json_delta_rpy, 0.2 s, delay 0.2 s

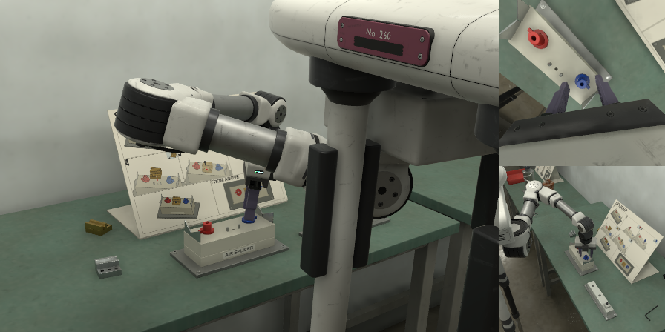R 590 36 88, 6 13 -99, 91 -41 0, 49. Base. Camera -458 577 595, 84 -43 -33, -45 -89 2

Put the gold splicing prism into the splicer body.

{"arm": {"position": {"x": 10.9, "y": 21.7, "z": 14.2}, "rotation": {"roll": 0.1, "pitch": -2.1, "yaw": 2.5}}}
